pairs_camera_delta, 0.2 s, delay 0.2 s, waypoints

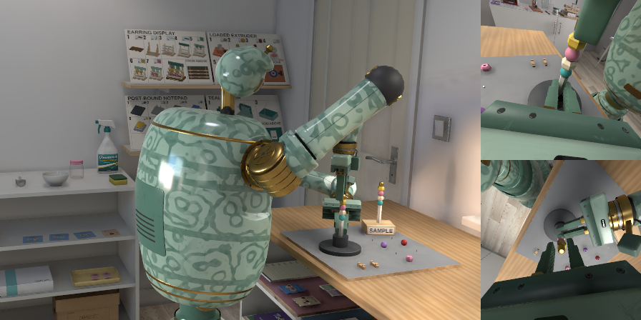R 284 98 1749, -4 98 19, 35 -17 92, 25. L 287 196 1768, -15 51 -85, -99 -6 14, 11. Base. Camera 590, 3 -98 -19

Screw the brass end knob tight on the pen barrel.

R: position x=+1 y=+0 z=-1 rotation rx=+1.9 ry=-47.6 rz=-9.3 | L: position x=+0 y=+0 z=+0 rotation rx=+0.2 ry=-0.2 rz=+0.4 grip=-11 | base forward=+0 left=+1 turn_left=+0.0
